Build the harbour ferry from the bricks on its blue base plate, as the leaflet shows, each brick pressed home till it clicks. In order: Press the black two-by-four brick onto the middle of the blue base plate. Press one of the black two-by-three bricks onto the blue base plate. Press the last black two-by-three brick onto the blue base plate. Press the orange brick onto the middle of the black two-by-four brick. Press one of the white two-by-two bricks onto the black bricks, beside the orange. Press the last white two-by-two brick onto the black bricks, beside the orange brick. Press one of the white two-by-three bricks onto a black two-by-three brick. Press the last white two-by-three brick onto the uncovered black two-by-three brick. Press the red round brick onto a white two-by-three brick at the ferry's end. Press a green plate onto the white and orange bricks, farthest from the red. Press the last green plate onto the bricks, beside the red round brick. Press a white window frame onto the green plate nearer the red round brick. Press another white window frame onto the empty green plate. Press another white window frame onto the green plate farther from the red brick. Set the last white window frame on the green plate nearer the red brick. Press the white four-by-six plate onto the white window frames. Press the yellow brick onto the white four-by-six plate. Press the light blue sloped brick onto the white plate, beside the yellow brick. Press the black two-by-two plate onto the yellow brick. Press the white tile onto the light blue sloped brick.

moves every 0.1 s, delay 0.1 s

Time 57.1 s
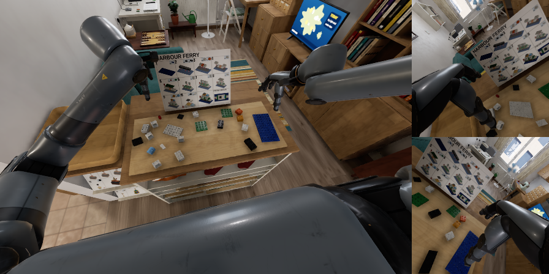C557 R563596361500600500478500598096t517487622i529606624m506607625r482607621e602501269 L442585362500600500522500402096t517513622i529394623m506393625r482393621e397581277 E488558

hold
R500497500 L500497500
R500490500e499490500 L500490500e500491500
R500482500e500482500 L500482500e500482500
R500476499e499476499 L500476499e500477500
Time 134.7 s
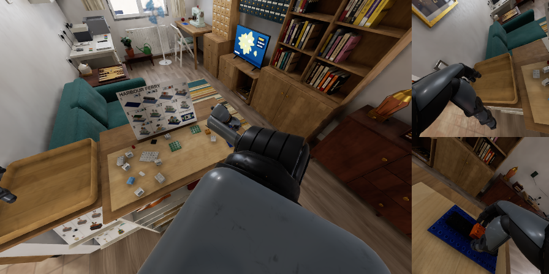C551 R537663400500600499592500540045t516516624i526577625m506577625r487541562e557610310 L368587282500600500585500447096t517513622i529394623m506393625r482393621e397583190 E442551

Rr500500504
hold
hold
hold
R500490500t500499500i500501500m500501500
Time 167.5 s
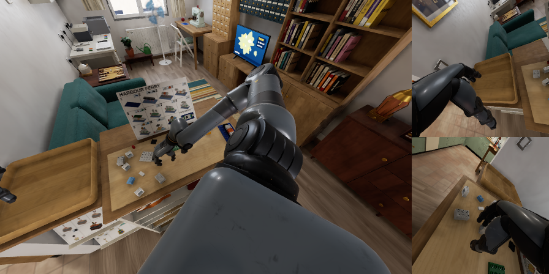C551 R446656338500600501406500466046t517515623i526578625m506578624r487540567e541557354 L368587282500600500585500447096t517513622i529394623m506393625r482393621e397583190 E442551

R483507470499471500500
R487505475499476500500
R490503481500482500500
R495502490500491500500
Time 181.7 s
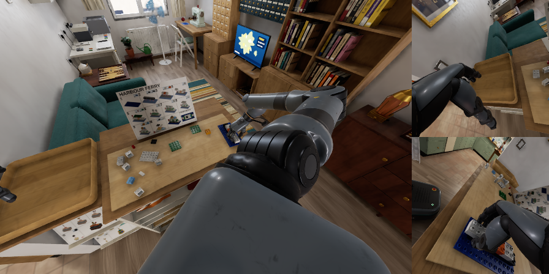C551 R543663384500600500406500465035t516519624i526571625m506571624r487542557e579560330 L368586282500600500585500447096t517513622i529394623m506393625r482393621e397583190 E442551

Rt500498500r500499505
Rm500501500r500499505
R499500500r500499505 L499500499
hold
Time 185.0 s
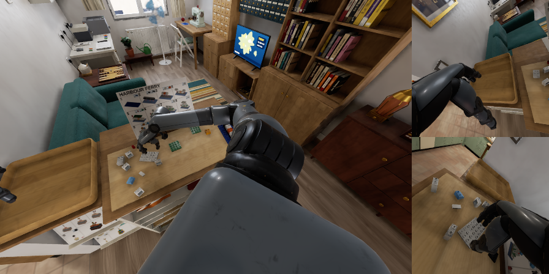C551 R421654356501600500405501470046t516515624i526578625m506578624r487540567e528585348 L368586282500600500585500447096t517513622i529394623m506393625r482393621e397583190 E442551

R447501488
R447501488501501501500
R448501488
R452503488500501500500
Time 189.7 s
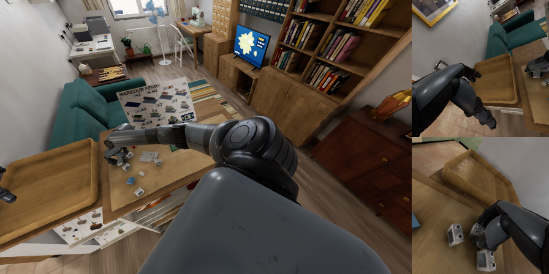C551 R378669346500600500404500474026t517525623i525567625m506568624r487541560e481591329 L368587282500600500585500447096t517513622i529394623m506393625r482393621e397583190 E442551

R501472500r500501498
R505464502e517491520
R520469509
R536479516
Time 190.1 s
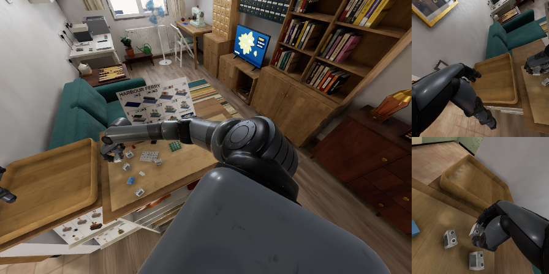C551 R379658346499600500403500474026t517525623i525567625m506568624r487542557e486589335 L368587282500600500585500447096t517513622i529394623m506393625r482393621e397583190 E442551

R546490520499499500500
R549496522
R551500523
R551501523500499499500
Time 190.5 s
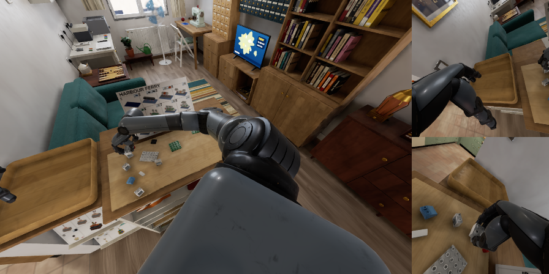C551 R396652354499600500404499473026t517525623i525567625m506568624r487542557e504588344 L368586282500600500585500447096t517513622i529394623m506393625r482393621e397583190 E442551

R550501522
R550500522499499500500
R550500522499499500500e541485505
R550500522e537483504
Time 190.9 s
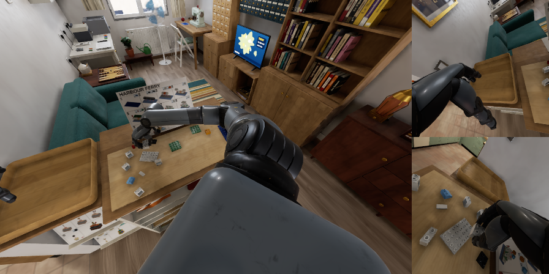C551 R417652364499600500404499472026t517525623i525567625m506568624r487542557e524585348 L368586282500600500585500447096t517513622i529394623m506393625r482393621e397583190 E442551

R550500522e535483502
R550500522500499500500
R550500522
R549500522
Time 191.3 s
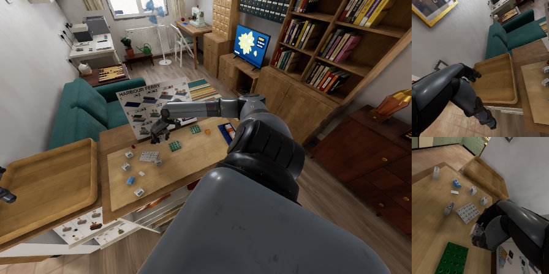C551 R439652373499600500404499471026t517525623i525567625m506568624r487542557e539578349 L368586282500600500585500447096t517513622i529394623m506393625r482393621e397583190 E442551

R549500522499499499500
R549500522
R550500522
R550500522500499500500
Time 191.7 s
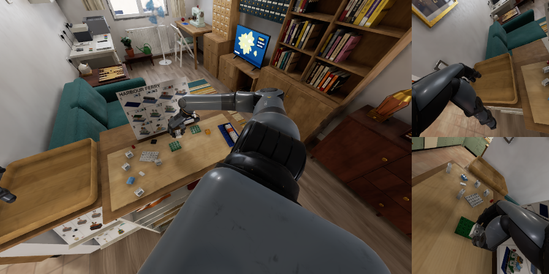C551 R460652383499600500405499470026t517525623i525567625m506568624r487542557e551571347 L368586282500600500585500447096t517513622i529394623m506393625r482393621e397583190 E442551

R550500522e516487495
R549500522
R549499522500499499500
R549500521
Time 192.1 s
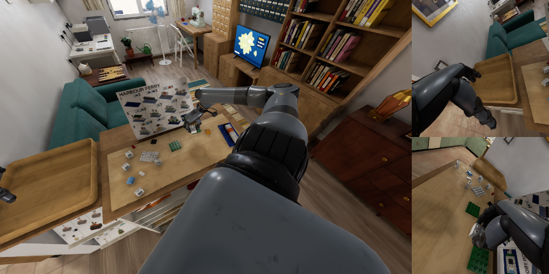C551 R481652392498600500405498469026t517525623i525567625m506568624r487542557e558566345 L368586282500600500585500447096t517513622i529394623m506393625r482393621e397583190 E442551

R550500522500499500500
R550500522
R550500522499499499500
R549500521499499499500e496504501
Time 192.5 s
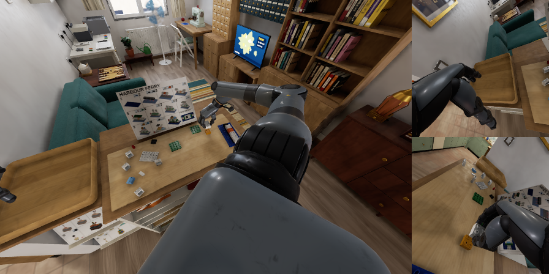C551 R502652402498600500405498468026t517525623i525567625m506568624r487542557e562566342 L368586282500600500585500447096t517513622i529394623m506393625r482393621e397583190 E442551

R548500521e492505504
R547500522e487508505
R539503517e483511507
R529506512500499499500
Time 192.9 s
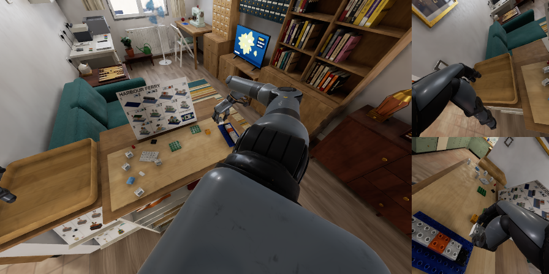C551 R523651411498600500406498467026t517525623i525567625m506568624r487542557e559569344 L368586282500600500585500447096t517513622i529394623m506393625r482393621e397583190 E442551

R516509507
R506510503
R501507501
hold
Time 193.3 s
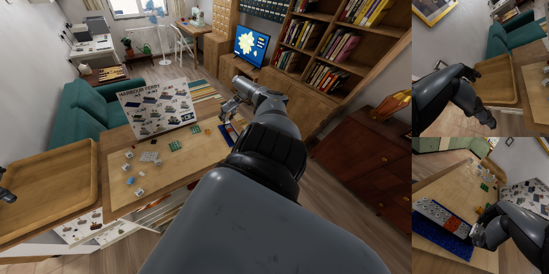C551 R532655414498600499406498466026t517525623i525567625m506568624r487542557e551574346 L368587282500600500585500447096t517513622i529394623m506393625r482393621e397583190 E442551

hold
hold
hold
R500500500
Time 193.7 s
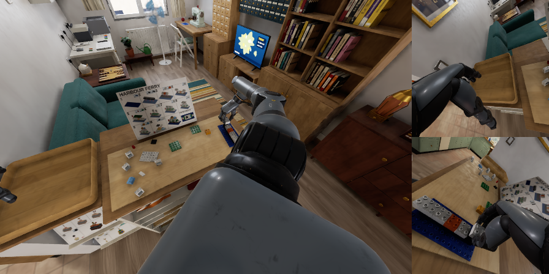C551 R532656415499600500406499466026t517525623i525567625m506568624r487542557e550574346 L368587282500600500585500447096t517513622i529394623m506393625r482393621e397583190 E442551

hold
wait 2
Re502506497
Re502511495
Re501513495
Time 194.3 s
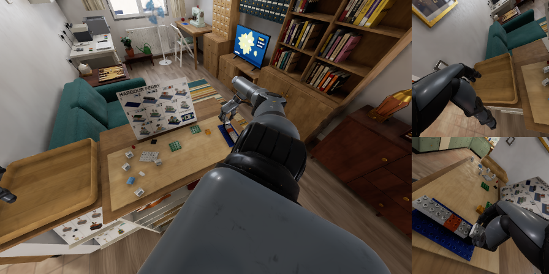C551 R532656415499600500406499466026t517525623i525567625m506568624r487542557e551575346 L368587282500600500585500447096t517513622i529394623m506393625r482393621e397583190 E442551

Re499512495
Re497512495
R501499500e495512496
R501502501e490510499
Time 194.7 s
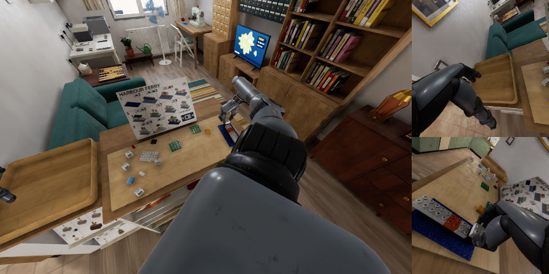C551 R532656414499600499406499466026t517525623i525567625m506568624r487542557e550580344 L368586282500600500585500447096t517513622i529394623m506393625r482393621e397583190 E442551

R500508502e482503507
R498512503e474496513
R499512502e468490517
R500510499e473489514
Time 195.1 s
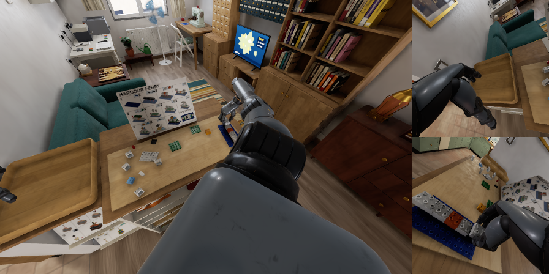C551 R531659415498600499406498466026t517525623i525567625m506568624r487542557e543582346 L368586282500600500585500447096t517513622i529394623m506393625r482393621e397583190 E442551

R500507498e488494506
R500504499500500499500e501500499
R501502499e506504497
R501501498e504504499
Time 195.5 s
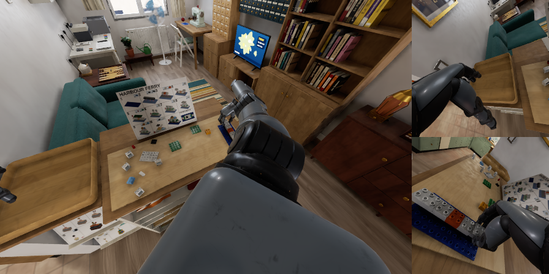C551 R532661415499600499406499466026t517525623i525567625m506568624r487542557e537579349 L368586282500600500585500447096t517513622i529394623m506393625r482393621e397583190 E442551

R501502498e494498503
R501501499e490494506
R502500500e498499502
Re507505497
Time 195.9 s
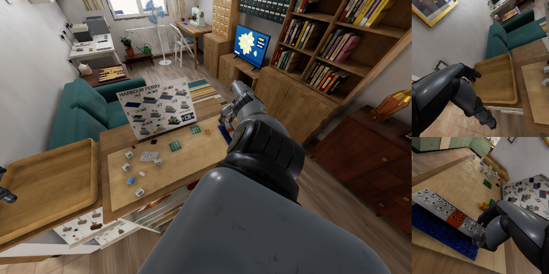C551 R532662414499600499406499466026t517525623i525567625m506568624r487542557e535579349 L368587282500600500585500447096t517513622i529394623m506393625r482393621e397583190 E442551

R500500501e511506495
Re510505495
R500500500
Re500500499
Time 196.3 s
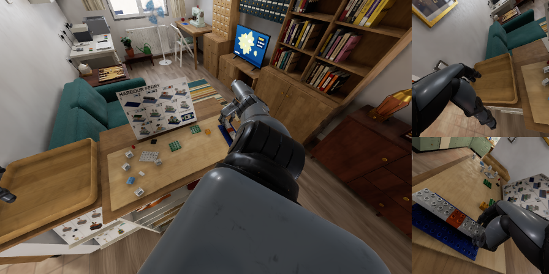C551 R532662415499600499406499466026t517525623i525567625m506568624r487542557e538580348 L368586282500600500585500447096t517513622i529394623m506393625r482393621e396583190 E442551

hold
hold
R500500499
hold
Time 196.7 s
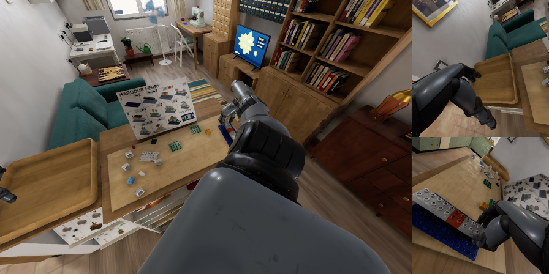C551 R532662415499600499406499466026t517525623i525567625m506568624r487542557e539581348 L368587282500600500585500447096t517513622i529394623m506393625r482393621e397583190 E442551

hold
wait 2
R501500500
Rt504527491i499485495m500488496r500501500
Rt505534487i498481493m500484494
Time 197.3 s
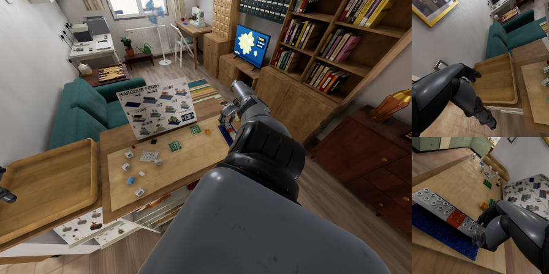C551 R532662415499600499406499466026t517525623i525567625m506568624r487542556e539581347 L368587282500600500585500447096t517513622i529394623m506393625r482393621e397583190 E442551

R500501500t505535487
R500502499t505535486i498480493m500483493
R500503498e493499504
R500504498e493499504
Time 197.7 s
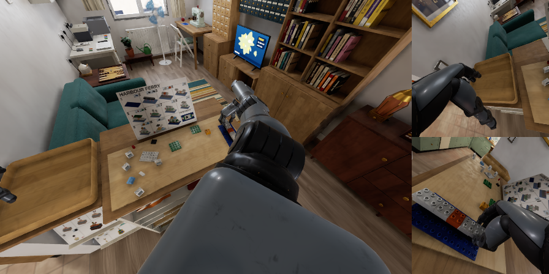C551 R532662415499600499406499466025t517525623i525567625m506567624r486543556e539581348 L368587282500600500585500447096t517513622i529394623m506393625r482393621e397583190 E442551

hold
hold
hold
R500500499t504531489i499483495m500486495e514506495
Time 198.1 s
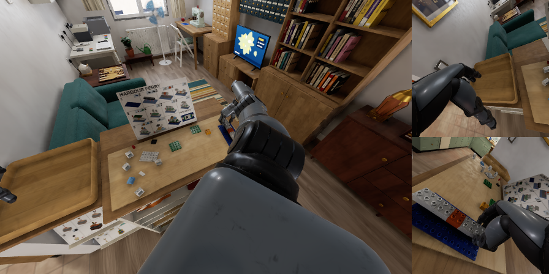C551 R532662415499600499406499466025t517525623i525567625m506567624r486543556e537580349 L368587282500600500585500447096t517513622i529394623m506393625r482393621e397583191 E442551

R500496499t504527491i499485495m500487496e525509489
R500496498t503525492i499486496m500489496e520508491
Rt503523493i499486496m500489496e508503497
R500498499t503522494i499487496m500490496
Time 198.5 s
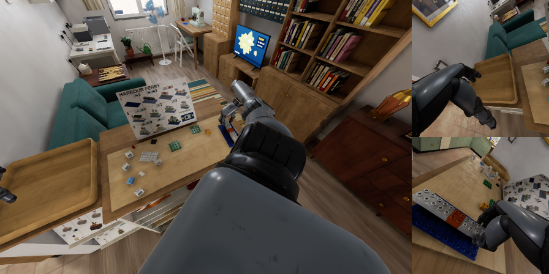C551 R532661414499600499406499466025t517525623i525567625m506567625r486543556e544583345 L368586282500600500585500447096t517513622i529394623m506393625r482393621e396583190 E442551

Rt503521494
Ri499488497m500491497
Rt502520495
hold
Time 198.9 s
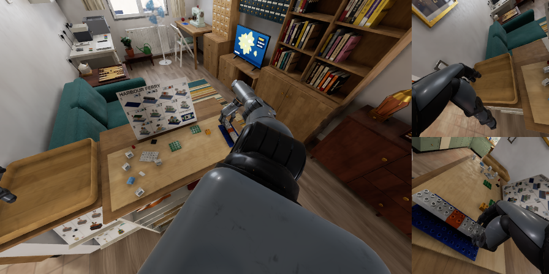C551 R532661414499600499406499466026t517525624i525567625m506567624r486543556e545583345 L368587282500600500585500447096t517513622i529394623m506393625r482393621e397583190 E442551

hold
Ri499489497e502503500 L500503499e500503500
R500499500t502520495m500492497e508507497 L499507499e500507500
R500499500e514512495 L500512500e500512500
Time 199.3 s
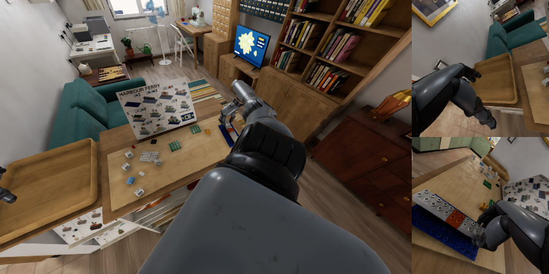C551 R532660414499600499406499466026t517524624i525567625m506567624r486543556e545582345 L368587282500600500585500447096t517513622i529394623m506393625r482393621e397583190 E442551

Re516514494 L500515500e499515500
Re516515495 L500516500e499517500
Re514514496 L500516500e500518501
Re511512497 L500516500e500517500
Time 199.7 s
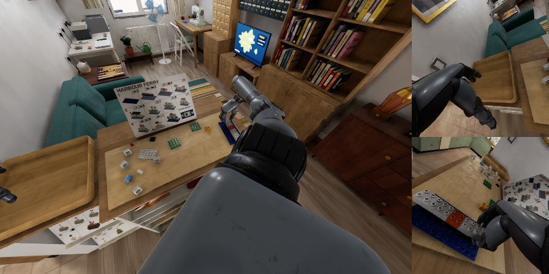C551 R532653414500600499406499466026t517524624i525567625m506567624r486543556e551581343 L368587282500600500585500447096t517513622i529394623m506393625r482393621e397582190 E442551

R500500499e508510498 L500513499e500513500
Re505507499 L500509499e500509500
Le500505500
hold
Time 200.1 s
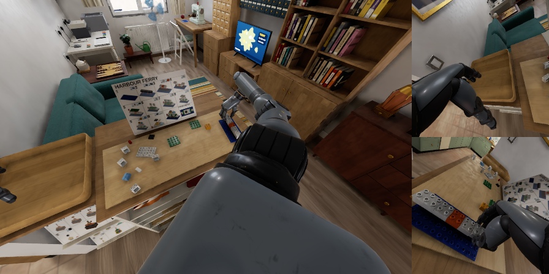C551 R532649414499600499406499466026t517524624i525567625m506567624r486543556e555581341 L368587282500600500585500447096t517513622i529394623m506393625r482393621e397583190 E442551

R500500500
hold
hold
R500503500
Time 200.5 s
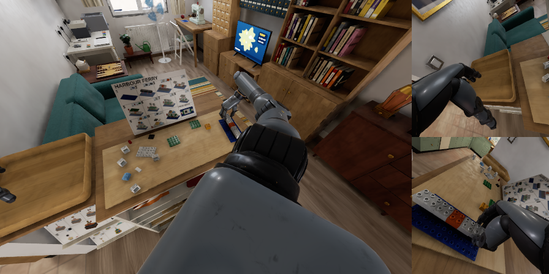C551 R532648414499600499406499466026t517524624i525567625m506567624r486543556e555581341 L368586282500600500585500447096t517513622i529394623m506393625r482393621e397583190 E442551

R500505499t503529490i499485495m500487495
R500507499t504536486i499481493m500484493
R500509500
R500511500500500499500t505537485i498480493m500483493
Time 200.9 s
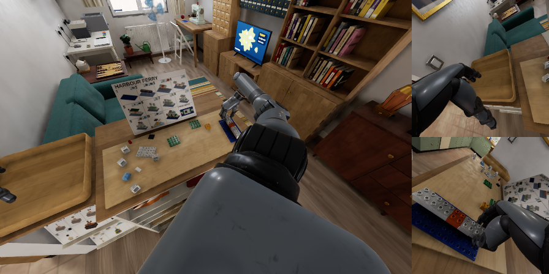C551 R532650414499600499406499466025t517525624i525566625m506567624r486543556e554581342 L368586282500600500585500447096t517513622i529394623m506393625r482393621e397583191 E442551

R500513500
hold
hold
hold
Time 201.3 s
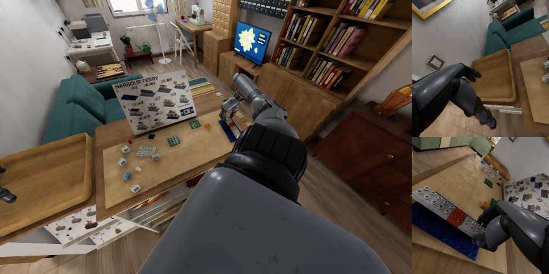C550 R532651415500600500406500466025t517525623i525566624m506566624r486543556e553581343 L368586282500600500585500447096t517513622i529394623m506393625r482393621e397583191 E442551

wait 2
R500512500
R500514500
hold
L500501504
hold
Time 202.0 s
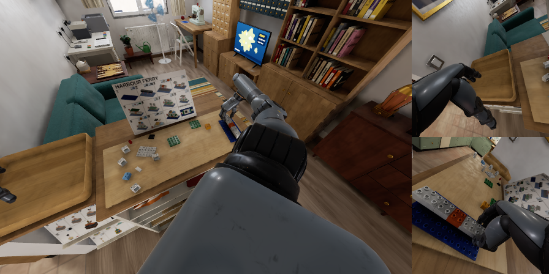C550 R532651416500600500406500466025t517525623i525566624m506566624r486543556e552581344 L368586282500600500585500447096t517513622i529394623m506393625r482393621e397583192 E442551

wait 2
R500507500
R500502500t503529491i499486496m500487496
R500501500t501510498i500495499m500495499
Rt500499500i500501500m500500499
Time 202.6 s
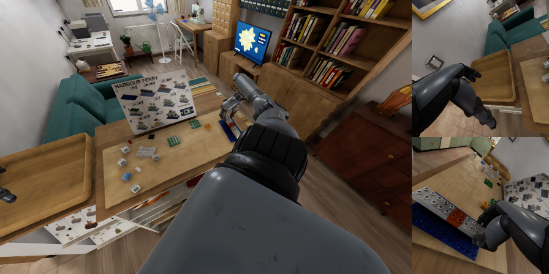C551 R532650414500600499406500466025t517524624i525566625m506567624r486543556e553581342 L368586282500600500585500447096t517513622i529394623m506393625r482393621e397583191 E442551

Rt500499500i500501500m500501500
Rt500499500i500502500m500502500
R501501500t500499500i500502500m500502500 L500500501
R502501500t500496500i501506500m500506500r500499502
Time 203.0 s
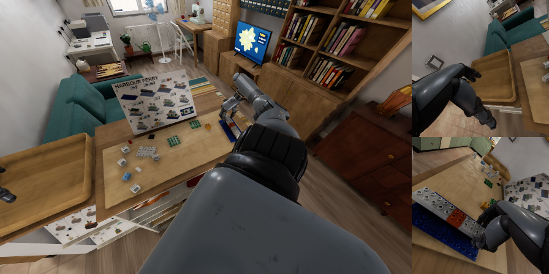C551 R532651414500600499406500466030t517521624i525568625m506568624r486543556e554581342 L368586282500600500585500447096t517513622i529394623m506393625r482393621e397583191 E442551

Rt500492499i501508500m500509500r500499505
Rt500494500r500497507
Rt500497500m500504500r500498507
Ri500502500r500499505
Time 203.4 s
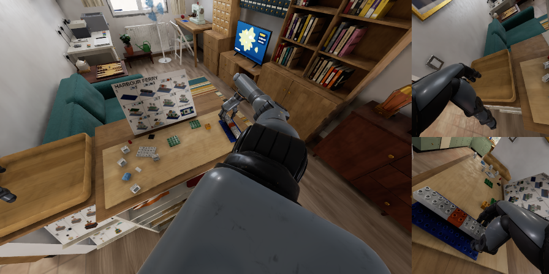C551 R532651414500600499406500466045t517515623i526576625m506577624r487541562e554581342 L368586282500600500585500447096t517513622i529394623m506393625r482393621e397583191 E442551

Rt500501500r500500503
hold
R499500500r500500501 L500500499
hold
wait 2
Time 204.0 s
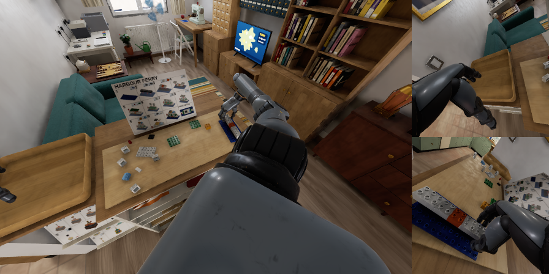C551 R532651414500600499406500466045t517516624i526577625m506577624r487540566e554581342 L368586282500600500585500447096t517513622i529394623m506393625r482393621e397583190 E442551

R500491499t500505500i500495500m500496500
R498481499
R489474497t500505500i500495500m500496500
R477475493t500504500i500496500m500496500
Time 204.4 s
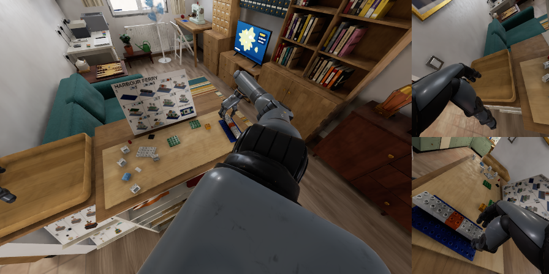C551 R531646414500600499406500466037t517519624i526573625m506574624r487540566e556580340 L368586282500600500585500447096t517513622i529394623m506393625r482393621e397583190 E442551

R462485488500501500500t501507499i500496499m500497499r500500499
R452496485500502500500t500501500i500499500m500499500r500500501e507506492
R447502484500503500500t500505499i500497500m500498500r500500499
R447502485t501513497i499493499m500494499r500500498
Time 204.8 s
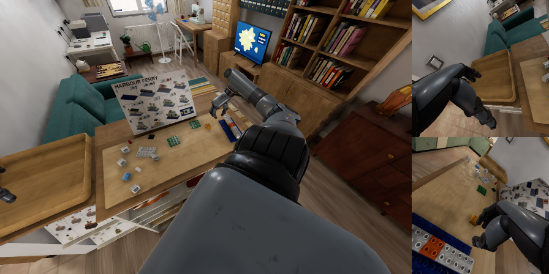C551 R514640409501600500405501468029t517524623i526570624m506571624r487540567e561581337 L368586282500600500585500447096t517513622i529394623m506393625r482393621e397583191 E442551

R446503485500502501500t500501500i500499500m500499500r500501500
R446502484500502501500t500496501i500503500m500501501r500500501
R446502484500502501500
R447502484500502501500
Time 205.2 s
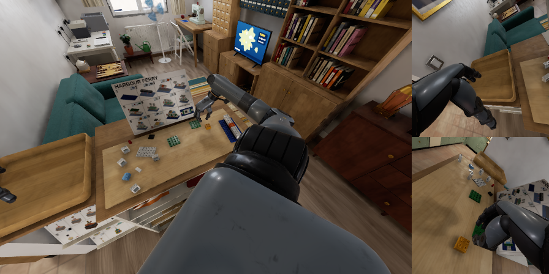C551 R491642402501600499404501471026t517526623i526569624m506569624r487541566e558586337 L368586282500600500585500447096t517513622i529394623m506393625r482393621e397583190 E442551

R447502484500502501500
R447503484500502501500
R447502485500502501500
R447502484500502500500
